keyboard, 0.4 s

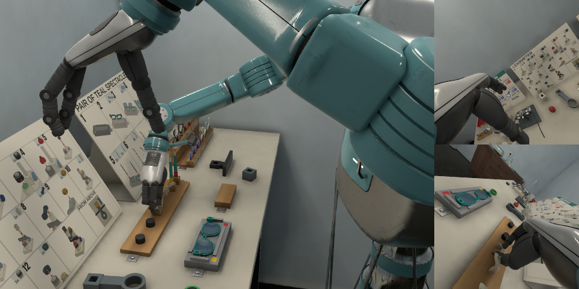R -150 567 897, -2 100 -7, -20 -7 -98, 6, tips 15 32 124, 15 62 125, 6 44 75. L -130 184 476, 0 100 0, 100 0 -4, 96, tips 15 12 123, 21 -106 124, 4 -106 125. Base. Camera 1361, 0 41 91, 100 -1 0

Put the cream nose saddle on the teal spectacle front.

R> x6 thumb 0 5 0 index 1 -7 0
